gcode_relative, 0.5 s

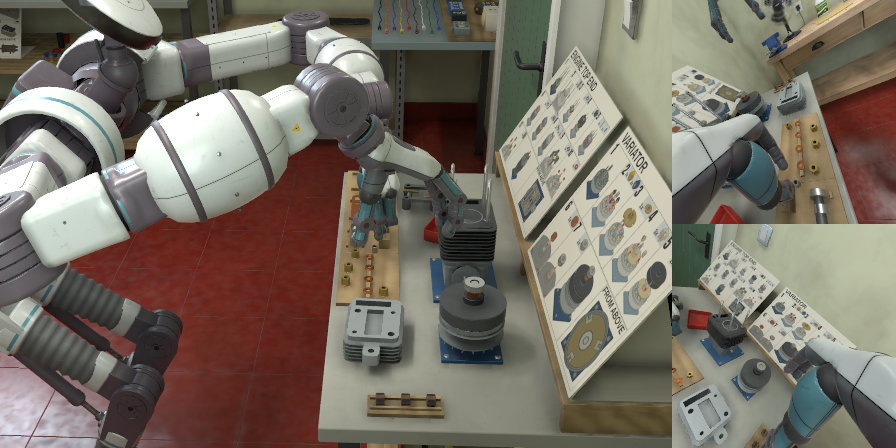R 720 -445 286, 0 0 -100, 94 34 0, 111, tips 21 -8 153, 30 124 155, 6 124 155. L 677 -51 60, 0 0 -100, -34 94 0, 8, tips 22 -38 153, 23 -78 155, 8 -54 93. Base. Camera 686 -1513 896, -5 87 -49, 100 5 -1

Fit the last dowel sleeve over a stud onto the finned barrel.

T2 G91 G1 X-1.4 Y-0.1 Z-32.3 A0.0 B0.0 C0.0 S8.2
